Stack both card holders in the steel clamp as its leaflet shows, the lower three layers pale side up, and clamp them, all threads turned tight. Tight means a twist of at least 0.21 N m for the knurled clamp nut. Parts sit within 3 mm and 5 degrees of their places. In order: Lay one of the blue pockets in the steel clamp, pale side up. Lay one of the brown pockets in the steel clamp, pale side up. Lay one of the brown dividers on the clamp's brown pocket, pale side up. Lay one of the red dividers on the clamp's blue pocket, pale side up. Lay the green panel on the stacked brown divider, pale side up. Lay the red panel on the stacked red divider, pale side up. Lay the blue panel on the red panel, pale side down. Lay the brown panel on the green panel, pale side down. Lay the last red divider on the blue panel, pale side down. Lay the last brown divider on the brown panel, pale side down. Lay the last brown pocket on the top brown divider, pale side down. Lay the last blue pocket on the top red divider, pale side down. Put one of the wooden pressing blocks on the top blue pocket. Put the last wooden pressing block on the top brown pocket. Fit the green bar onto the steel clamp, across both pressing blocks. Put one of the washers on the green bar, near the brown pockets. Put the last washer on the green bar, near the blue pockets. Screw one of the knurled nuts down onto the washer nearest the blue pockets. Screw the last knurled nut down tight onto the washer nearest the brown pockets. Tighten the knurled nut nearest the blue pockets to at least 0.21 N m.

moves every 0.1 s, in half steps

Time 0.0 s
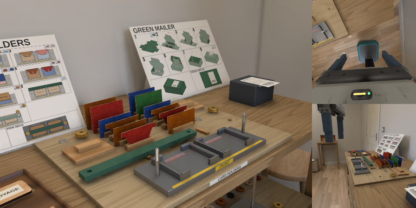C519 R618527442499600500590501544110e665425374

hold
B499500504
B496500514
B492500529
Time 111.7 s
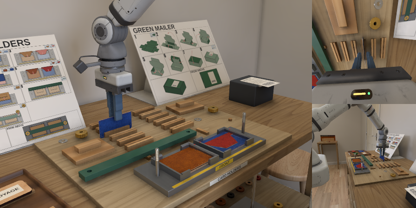C519 R471579446499600500435500576011e538466410

hold
hold
hold
hold
R500482500
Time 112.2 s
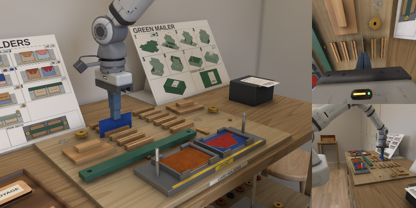C519 R471579446499600500435500576000e538466410

R500464500
R504456498
R512462495
R539476487
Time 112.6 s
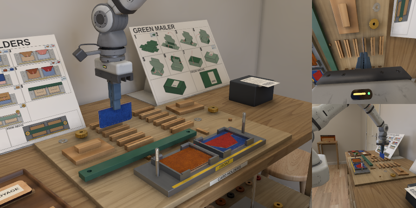C519 R472571445499600500435500576000e541461408

R571490477498500498500
R600498465491500493500
R617500456483500485500
R627498453472500476500
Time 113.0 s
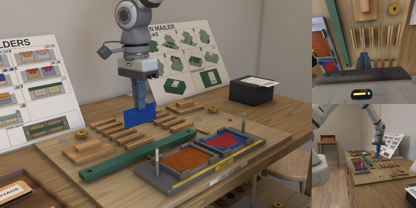C519 R491570438504600494435508575000e550451406

R631496451466500468500
R631496449461500465500
R629496449459500465500
R623494452460500467500
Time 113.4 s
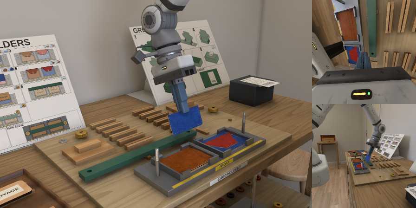C519 R516569429524593471439538570000e556449409

R613494458462500469500
R586498468470500476500
R557504478481500483500
R529514488489498491500
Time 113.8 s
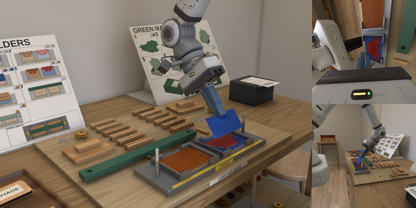C519 R538569421541576450450565557000e558450414

R510520495
R502514500500500498500
hold
hold
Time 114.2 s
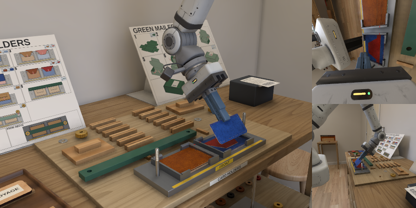C519 R540572420543574449451567556000e556452416

hold
hold
R500500500
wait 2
R500502500
R502506498
